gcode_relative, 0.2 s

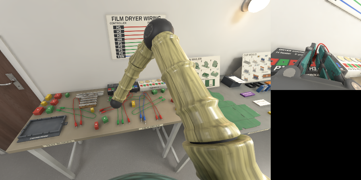R 871 -127 101, 94 -35 -3, -35 -94 0, 13. Base. Head -17 38. Camera 133 -26 610, 75 -23 -61, -29 -96 0

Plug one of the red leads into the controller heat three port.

G91 G1 X3.2 Y-0.9 Z-2.5 A0.0 B0.0 C0.0 S0.0
